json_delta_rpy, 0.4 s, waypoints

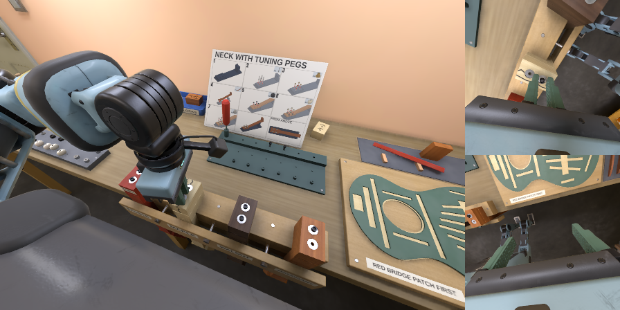R 291 -365 302, 0 0 -100, 0 -100 0, 110. L 317 189 125, -1 1 -100, -97 -24 0, 16. Base. Head 20 48. Camera 189 27 446, 63 23 -74, 34 -94 0

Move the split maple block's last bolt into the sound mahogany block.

{"left": {"position": {"x": 0.0, "y": 0.0, "z": 0.2}, "grip": 0.00}, "base": {"forward": 0.0, "left": 0.1, "turn_left": 0.0}, "head": {"pan": -0.1, "tilt": 0.0}}
